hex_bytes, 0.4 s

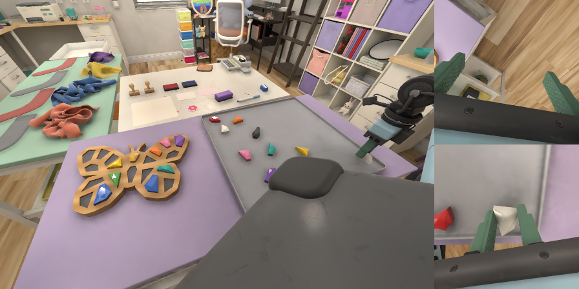R 467 384 342, -1 100 0, 87 1 49, 29. L -433 145 -108, 0 100 0, -73 0 -68, 110. Base. Head -43 46. Camera 431, 0 72 70, 100 0 0

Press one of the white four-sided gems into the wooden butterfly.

A6762B6C18067F684ECE2800800800800800800000800800800800800
